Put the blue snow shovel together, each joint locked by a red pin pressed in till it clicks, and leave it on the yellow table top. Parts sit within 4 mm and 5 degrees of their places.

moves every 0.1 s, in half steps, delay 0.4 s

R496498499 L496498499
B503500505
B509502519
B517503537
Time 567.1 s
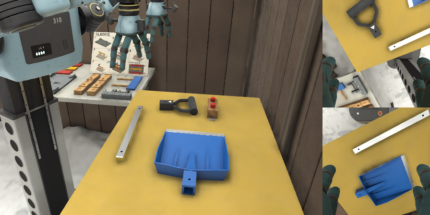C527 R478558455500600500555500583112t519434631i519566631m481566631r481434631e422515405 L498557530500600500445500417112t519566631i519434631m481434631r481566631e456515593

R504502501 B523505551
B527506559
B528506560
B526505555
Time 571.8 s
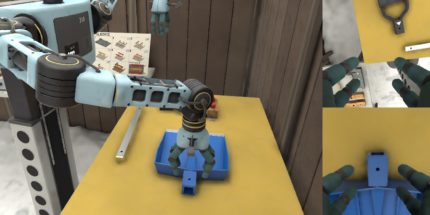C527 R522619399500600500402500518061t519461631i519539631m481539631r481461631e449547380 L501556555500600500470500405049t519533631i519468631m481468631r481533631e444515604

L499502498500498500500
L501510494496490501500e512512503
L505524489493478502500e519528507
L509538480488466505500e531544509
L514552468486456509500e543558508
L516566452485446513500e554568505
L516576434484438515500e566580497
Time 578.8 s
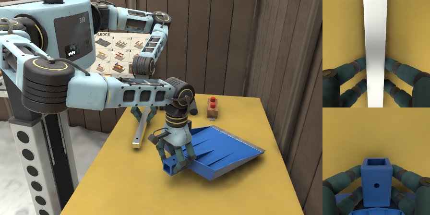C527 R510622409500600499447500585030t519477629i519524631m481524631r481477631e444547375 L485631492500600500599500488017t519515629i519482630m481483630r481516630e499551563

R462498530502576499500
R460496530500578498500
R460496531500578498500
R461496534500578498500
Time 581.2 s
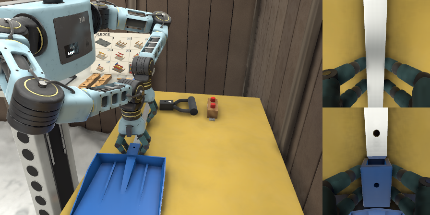C527 R478631435500600500599500489030t519477630i519524631m481524631r481477631e438557373 L485631493500600500599500489017t519515629i519483630m481483630r481516630e499550563

R501500506
R500498510
R500498516
R501498523
R499498520
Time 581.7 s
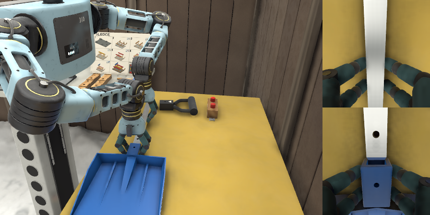C527 R479631436500600500599500489030t519477630i519524631m481524631r481477631e438557373 L485631493500600500599500489017t519515629i519483630m481483630r481516630e499550563

hold
hold
hold
hold
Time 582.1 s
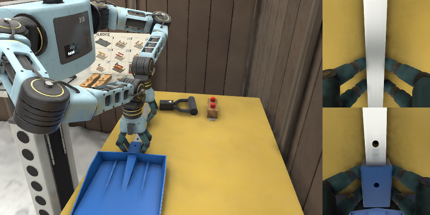C527 R479631439500600500599500489030t519477630i519524631m481524631r481477631e440558375 L485631493500600500599500489017t519515629i519483630m481483630r481516630e499550563

L496498489t500471483i500546462
L496498474
L495498462
L494498457
L493498459
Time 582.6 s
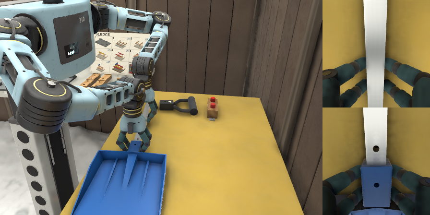C527 R479631439500600500599500489030t519477630i519524631m481524631r481477631e441558376 L485631492500600500599500489017t519515629i519483630m481483630r481516630e500551563

L495498462
L495498470
L495498478
L496498489
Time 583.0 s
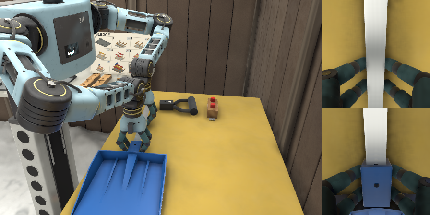C527 R479631439500600500599500489030t519477630i519524631m481524631r481477631e441558376 L484631485500600501599500489017t519515629i519483630m481483630r481516630e501552555

hold
L499498498
hold
hold
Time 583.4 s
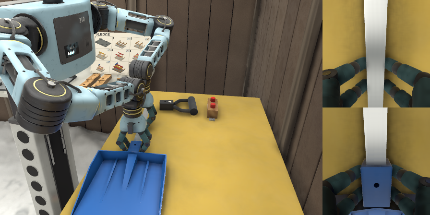C527 R479631439500600500599500489030t519477630i519524631m481524631r481477631e440558376 L484631481500600501599500489017t519515629i519483630m481483630r481516630e502553551

L498500500t500484493i500528485m500527485r500474486
L498500501t499500500i500501500m500499500r500499500
L497500503t500502500i500498500m500498500r500502500
Lt500504500i500496500m500496500r500504500
L498498501t500510500i500490500m500490500r500511500
L500492502t500522501i500479500m500480500r500522500
L500476502t500518501i500483500m500483500r500518500
L499458504500502500500i500489500m500489500r500512500
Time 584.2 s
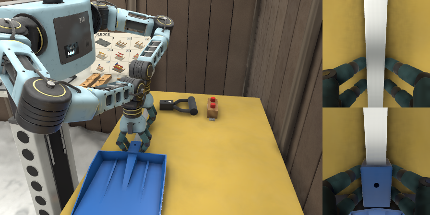C527 R479631439500600500599500489030t519477630i519524631m481524631r481477631e440558376 L484631481500600500599500489023t518519630i519480631m481480630r481519630e502553551

L504440511500510500500
L510434525500524500500
L523450549500546500500
L534472572500566500500e482460576
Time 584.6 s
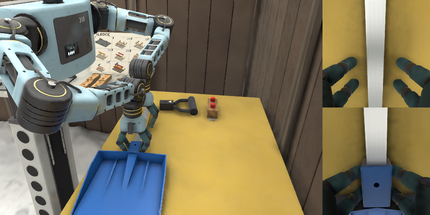C527 R479632439500600500599500489030t519477630i519524631m481524631r481477631e441558376 L484627481500600500599500489060t518538631i519462631m481463630r481537630e502552552

L543492586500580500500e471470588
L548498592500584500500
Rt500532485i500451464r500548465 L548502594502586500500
L546502593502586500500
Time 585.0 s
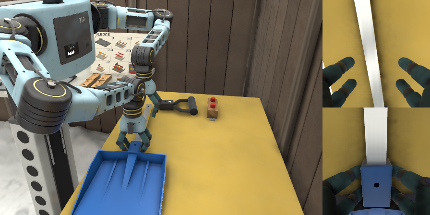C527 R479632439500600500599500489030t519477630i519524631m481524631r481477631e441558376 L488618488500600500594500465061t518539631i519461631m481461631r481539630e501545562

L546502593502588499500
L544502591500586498500
L543502586500582498500
L539500577500574498500
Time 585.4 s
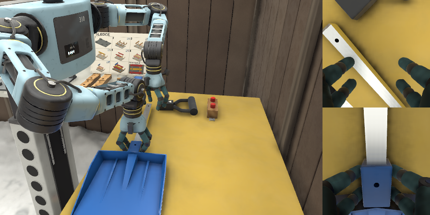C527 R479632439500600500599500489030t519477630i519524631m481524631r481477631e441558376 L497618505500600500564500423061t518539631i519461631m481461631r481539630e493541578

L530500563502560499500
L522500546502544500500
L512500526502526500500
hold
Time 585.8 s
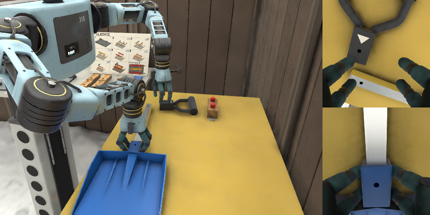C527 R479632439500600500599500489030t519477630i519524631m481524631r481477631e441558376 L505619520500600499519499402061t518539631i519461631m481461631r481539630e483540590

hold
hold
hold
hold
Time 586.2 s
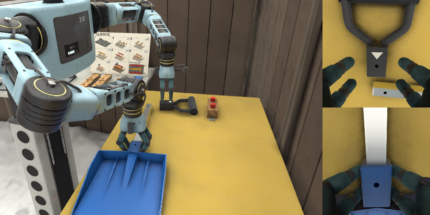C527 R479632439500600500599500489030t519477630i519524631m481524631r481477631e441558376 L508619526500600500499500400061t518539631i519461631m481461631r481539630e480540593

hold
L496498499
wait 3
L495514497t500496500i500506500m500506500r500494500
L493532496t500483498i500525496m500525496r500475496
L491546496t500495500i500507500m500507500r500493500
L493550496t500481496i500526493m500526493r500474493
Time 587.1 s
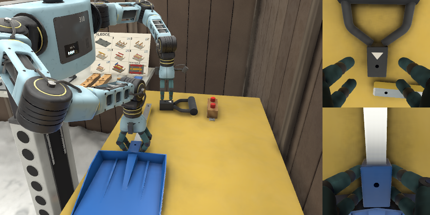C527 R479632439500600500599500489030t519477630i519524631m481524631r481477631e441558376 L508619526500600500499500400061t518539631i519461631m481461631r481539630e480540593

L494546499t500505501i500491502m500491502r500509502e513508489
L496540499e513506489
L496538501t500511502i500485503m500484503r500515503
Lt500505501i500490502r500511502
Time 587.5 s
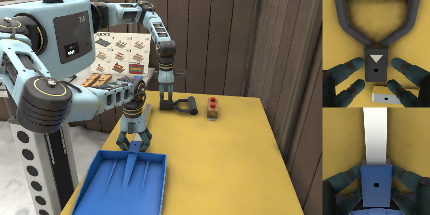C527 R479632439500600500599500489030t519477630i519524631m481524631r481477631e441558376 L507626525500600500499500400034t518527630i519477629m481477629r481523629e482542592

Lt500501500i500497500m500497500r500503500
hold
Lm500502500r500498500
Li500501500
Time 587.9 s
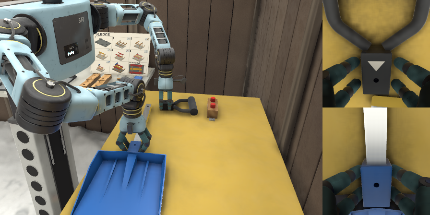C527 R479632439500600500599500489031t519477630i519524631m481524631r481477631e441559376 L507632525499600500499500400052t518534631i519466632m481466631r481534631e483543590

Li500501500r500499500
L500498498500498500500
L500498500
hold
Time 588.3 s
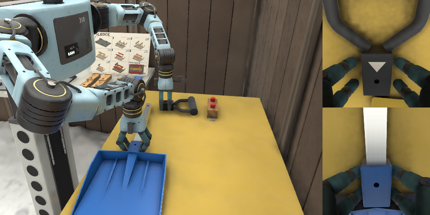C527 R479631439500600500599500489030t519477630i519524631m481524631r481477631e441559376 L506632526500600500499500400051t518533631i519466631m481466631r481534631e483543590

hold
hold
Lt500488500i500512500m500512500r500488500
hold
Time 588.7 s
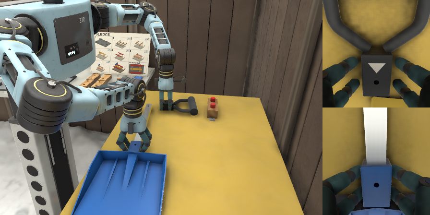C527 R479632439500600500599500489030t519477630i519524631m481524631r481477631e441559376 L507632526500600500500500400051t518533631i519466631m481467631r481534631e483543590

Lt500489500i500512500m500511500r500488500
Lt500493497i500513496m500513496r500488496
Lt500480492i500532485m500533485r500469486
L498500500t500468483i500547469m500547469r500454470
L498488500t500467482i500547467m500548467r500453468
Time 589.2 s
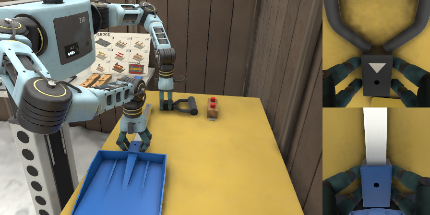C527 R479632439500600500599500489030t519477630i519524631m481524631r481477631e441559376 L507632526500600500500500400035t518525631i519474632m481474632r481525631e483543590

Rt500532486m500451463 L500470502500498498500t500467482i500547467m500548467r500453467
L503464513500482498500i500548466m500548466r500453467
L510472529500460498500
R498488500 L518486545500438500500
R500476500 L523496557500424500500
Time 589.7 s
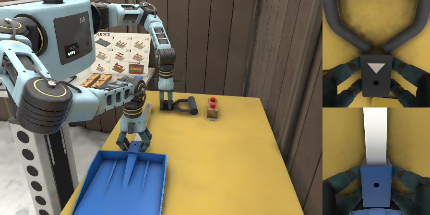C527 R479632439500600500599500489031t519477630i519524631m481524631r481477631e441559376 L507631526500600500500500400031t518523630i519476631m481476631r481523631e482543591

R516468504 L524500561500416500500
R541472510 L524502563500414498500
R568482518500502500500e543492535 L524502563502414499500
R587490523e552496547 L525504566502416499500
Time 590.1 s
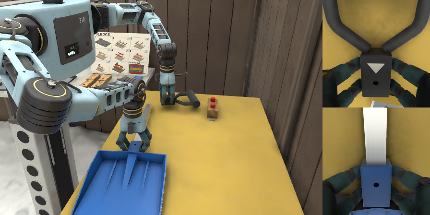C527 R479631439500600500599500489031t519477630i519523631m481524631r481477631e440558375 L509626531500600500526500403031t518523630i519476631m481476631r481523630e477542595

R593494524500504500500e551498551 L524504561502416499500
R587496523500504498500e547500552 L524504555500418498500
R568504518e535504543 L517504531500426498500
R543514510e523508532 L509506496502440499500
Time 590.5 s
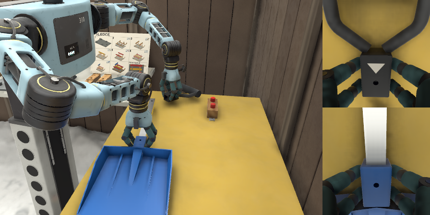C527 R487627441500600501599500488031t519477630i519523631m481524631r481477631e446557380 L514627542500600500571500430031t518523630i519476631m481476631r481523630e471542599

R519516505500500498500e512508519 L500508467502458499500
R506510499 L496508456502478499500
L493506461
hold
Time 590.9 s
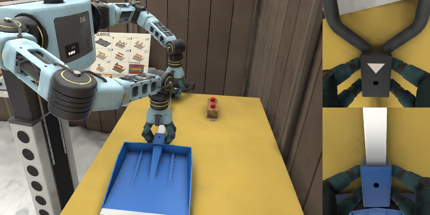C527 R502628446499600502599501486030t519477630i519523631m481524631r481477631e453558388 L519629551500600500596500471031t518523630i519476631m481476631r481523630e470542600

L496498491
L497496497500500500500
hold
hold
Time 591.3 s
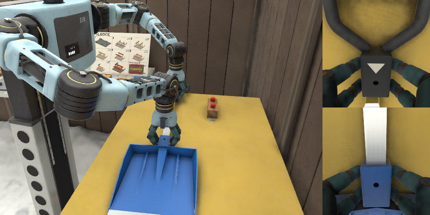C527 R504630446500600502599500486031t519477630i519523631m481523631r481477631e454558389 L519630545500600501599500485031t518523630i519476631m481476631r481523630e473542598

L491496496
L485494494
L486494490
L489496485
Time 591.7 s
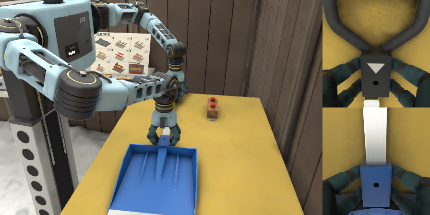C527 R504630446500600502599500486031t519477630i519523631m481524631r481477631e454558389 L518630544500600500599500485031t518523630i519476631m481476631r481523630e474543597

L491498477
L492498473
L495498478
hold
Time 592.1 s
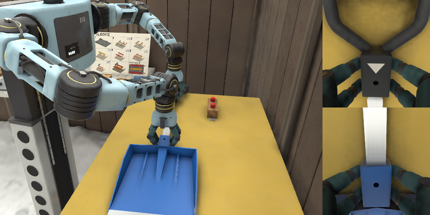C527 R504630446500600502599500486031t519477630i519523631m481524631r481477631e454558389 L517630542500600500599500485031t518523630i519476631m481476631r481523630e474543597

hold
hold
hold
hold
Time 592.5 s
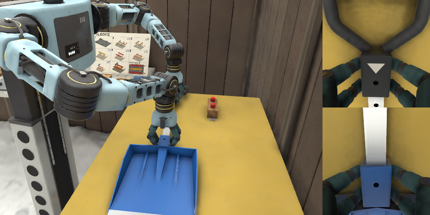C527 R504630446500600502599500486031t519477630i519523631m481524631r481477631e454558389 L516630539500600501599500485031t518523630i519476631m481476631r481523630e476543596

L496496499
hold
hold
L496498499
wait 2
L495496486t500468484i500548465m500548465e512494493
L494496474502498500500
L493496459
L490496454500498500500
L490496454
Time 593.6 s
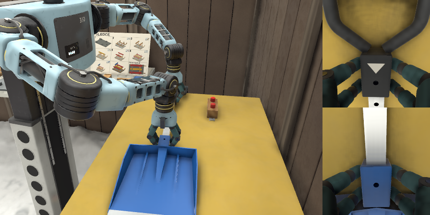C527 R504630446500600502599500486031t519477630i519523631m481524631r481477631e454558389 L516630538500600500599500485031t518523630i519476631m481476631r481523630e476543596

L491496461500498500500
L493496470
L495498478
R498500500 L499500487
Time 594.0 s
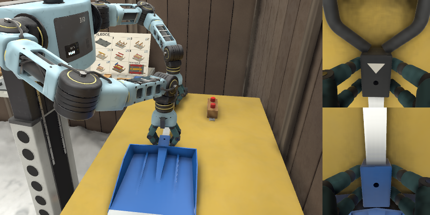C527 R504630446500600502599500486031t519477630i519523631m481524631r481477631e454558389 L515630531500600500599500486031t518523630i519476631m481476631r481523630e481543592

R498504500498500500500 L501504496498500500500
R498506501 L500508498
R498504501496500499500 L500508500498500500500
R498502501 L500504500
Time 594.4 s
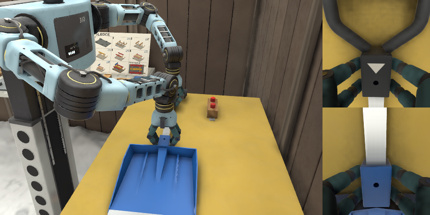C527 R504630446500600502599500486031t519477630i519523631m481524631r481477631e454558389 L514630527499600501599501487031t518523630i519476631m481476631r481523630e484543589

hold
R496498501500500500500
hold
hold
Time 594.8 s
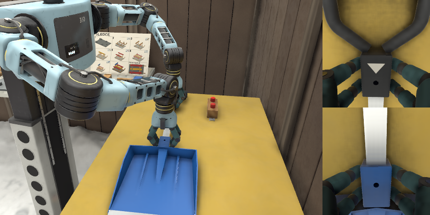C527 R504631446500600500599500486031t519477630i519523631m481524631r481477631e454559390 L515631527499600500599501487031t518523630i519476631m481476631r481523630e484544589

R498498500 L500498498
hold
L500498498
L500496498
L499496498
hold
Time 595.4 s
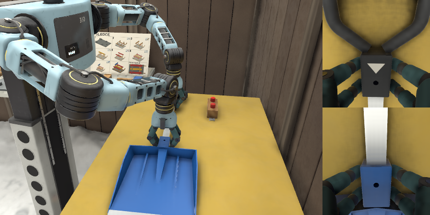C527 R504631446500600500599500486031t519477630i519523631m481524631r481477631e454559390 L515632527499600500599500487031t518523630i519476631m481476631r481523630e484544589

hold
R496500499t500517495i500471487m500471487r500529487 L497500497t500483494i500529487m500529487r500472488
R496502499t500499500i500499500m500499500r500500499 Lt499500500i500501500m500499500r500499500
Rt500498500i500502500m500502500r500498500 Lt500502500i500498500m500498500r500502500
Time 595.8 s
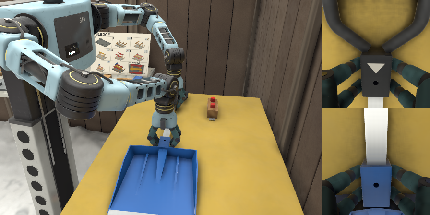C527 R504632446500600500599500486031t519477630i519523631m481524631r481477631e454559390 L516632527499600500599500487031t518523630i519476631m481476631r481523630e484544589

Rt500496500i500504500m500504500r500496500 Lt500504500i500496500m500496500r500504500
R498498500t500493500i500508500m500507500r500493500 L498496500t500504500i500496500m500497500r500504500
R498494500t500492500i500508500m500508500r500492500 L498492500
R499478498t500495500i500505500m500505500r500495500 L498476500i500497500m500497500r500503500
R497460497 L496458499t500501501
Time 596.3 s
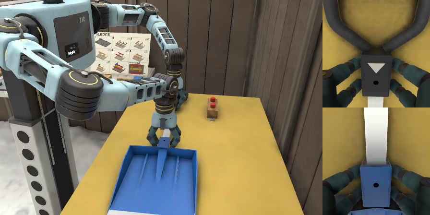C527 R504632446500600500599500486037t519473630i519526631m481527631r481474631e454559390 L516632527500600500599500487037t518527630i519473631m481473631r481526631e484544589

R497440497 L499436498t500501501i500498500r500502500
R495428495 L506426493t500501501
R482426479 L531430483e515478487
R467432457 L559442467e537478464
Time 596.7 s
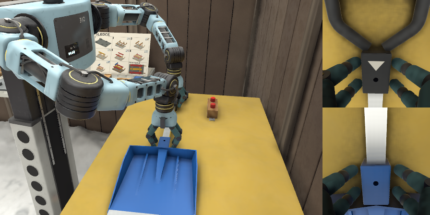C527 R504629446500600500599500486050t519467630i519533631m481533631r481467631e454558390 L516628527500600500599500487043t518529630i519470631m481470631r481529631e483543590

R448450432 L588460451e558484438
R435464412 L605478441t501501500e564492421
R425476402 L614488437e565498409
R421480399 L614492437
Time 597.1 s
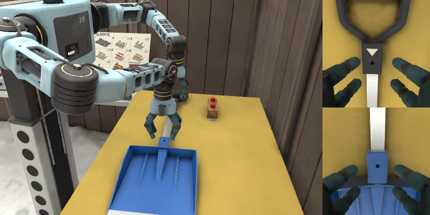C527 R501616443501600500599499486050t519467630i519533631m481533631r481467631e452553385 L521617524500600499599500487045t518530631i519469631m481469631r481530631e485539588

R421480399e398476435 L609492442
R421480399e389474440 L597492447
R421480399e386474452 L578494459
R423482399e380476461 L557496468
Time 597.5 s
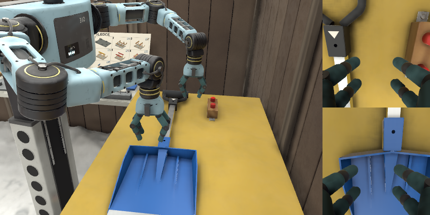C527 R490611427501600500599499486050t519467630i519533631m481533631r481467631e437549371 L540614514498600500599502487046t519531631i519469631m481469631r481530631e496538573

R428482407 L533498483
R434484416 L514500495501500496500
R446486434
R460490451500500502500
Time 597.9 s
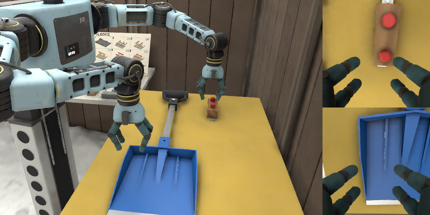C527 R477607409501600500599499486050t519467630i519533631m481533631r481467631e416544361 L555612506498600500599502487046t519531631i519469631m481469631r481530631e502540558

R478494472
hold
hold
hold
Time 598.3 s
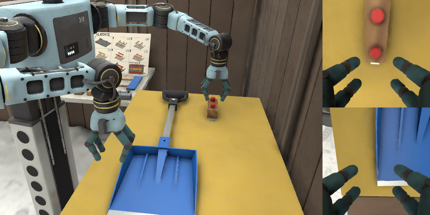C527 R467605396501600500599499487050t519467630i519533631m481533631r481467631e400541359 L557612505500600500599500487046t519531631i519469631m481469631r481530631e503540556

hold
hold
hold
hold
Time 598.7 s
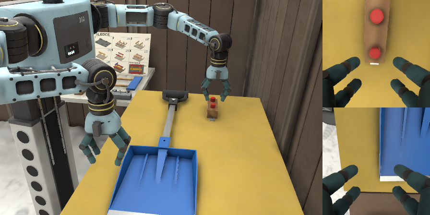C527 R466605394500600500599500486050t519467630i519533631m481533631r481467631e398541359 L557613505500600500599500487046t519531631i519469631m481469631r481530631e503540556

L499500504
R497500503
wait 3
L496510499t500495500i500505500m500505500r500495500
L494522499
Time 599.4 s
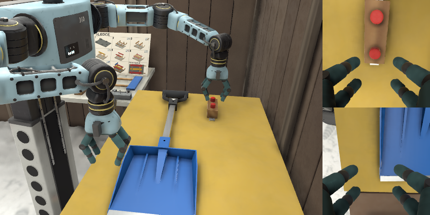C527 R466605395500600500599500486050t519467630i519533631m481533631r481467631e398541359 L557613505500600500599500487046t519531631i519469631m481469631r481530631e503540556

L494534499t500495500i500505500
L494538499t500496499i500506499m500506499r500494499
L496536499t500489497i500517495m500517495r500483495
L498530500t500496499i500506499m500506499r500495499
L498520501t500502501i500496501m500496501r500504501
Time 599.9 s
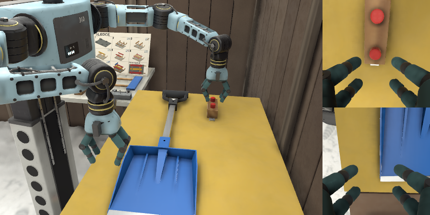C527 R466605395500600500599500486050t519467630i519533631m481533631r481467631e398541359 L557615505500600500599500487038t519527631i519473631m481473631r481527631e503542556

hold
hold
Lm500497501r500503501
Li500499500
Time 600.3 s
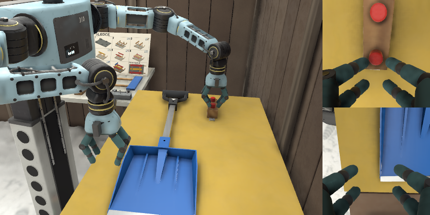C527 R466605395500600500599500486050t519467630i519533631m481533631r481467631e398541359 L557621504500600500599500487021t519520630i519483629m481483629r481517629e503544554

Lt500494500i500506500m500505500r500495500
L498500501t500498500i500503500m500503500r500497500
L498502501t500493498i500511497m500511497r500489497
Lt500495500i500505500m500505500r500495500
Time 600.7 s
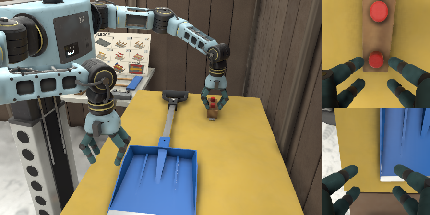C527 R466605395500600500599500486050t519467630i519533631m481533631r481467631e398541359 L557622504500600500599500487033t519525631i519475631m481475631r481525631e503544554

hold
Lt500500501i500499501m500502501r500498501
L498496501t500499500i500502500m500502500r500498500
L498482501t500493497i500512496m500511496r500489496
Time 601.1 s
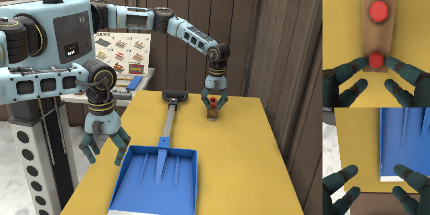C527 R466605395500600500599500486050t519467630i519533631m481533631r481467631e398541359 L557623504500600500599500487019t519518630i519483630m481482630r481517630e503545554

L498462501t500486494i500520491m500519491r500482491
L498444501t500485493i500522489m500520490r500481490
L496436501t500485494i500523489r500486493
L488430491500506500500m500511495
L473432477500516500500r500489495
